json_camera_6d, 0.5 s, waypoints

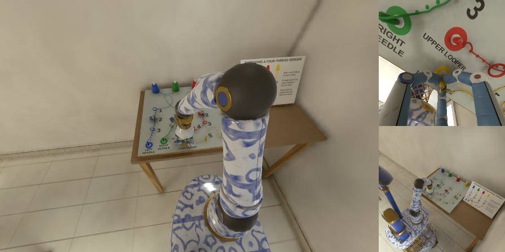R -22 87 738, -1 62 78, 95 -23 19, 6, tips 0 -9 132, 10 6 132, -10 6 132. Base. Head -6 51. Camera 1427, 0 -62 -78
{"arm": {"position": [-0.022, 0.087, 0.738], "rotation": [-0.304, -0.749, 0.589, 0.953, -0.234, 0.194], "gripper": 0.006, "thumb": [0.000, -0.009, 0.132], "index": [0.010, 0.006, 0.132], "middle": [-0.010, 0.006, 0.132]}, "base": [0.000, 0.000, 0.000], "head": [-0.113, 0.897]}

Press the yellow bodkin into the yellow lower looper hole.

{"arm": {"position": [-0.022, 0.094, 0.746], "rotation": [-0.303, -0.745, 0.594, 0.953, -0.237, 0.189], "gripper": 0.000, "thumb": [0.000, -0.001, 0.126], "index": [-0.002, -0.001, 0.124], "middle": [0.003, -0.001, 0.122]}, "base": [0.000, 0.000, -0.001], "head": [-0.111, 0.897]}
